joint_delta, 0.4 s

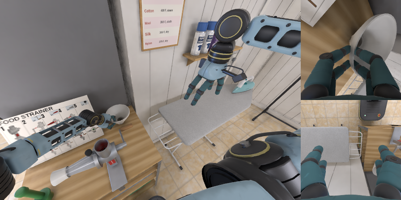R joints 31 121 -8 122 127 -96 -66, 312 -375 431, 0 0 -100, 0 100 0, 112, tips 19 -66 131, 19 66 131, -19 66 131, -19 -66 131. L joints 78 12 -106 60 -97 37 9, 624 -14 104, 38 -37 -85, 60 -60 53, 0, tips 18 5 130, 19 -5 131, -19 -5 130, -19 5 130. Torso joints 843. Base. Camera 127 -42 689, 65 -35 -67, -48 -88 0

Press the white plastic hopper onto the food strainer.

R501500500501500500500500 L527537506560500514509500t501466472i500547449m500543453r500457453 B500500500
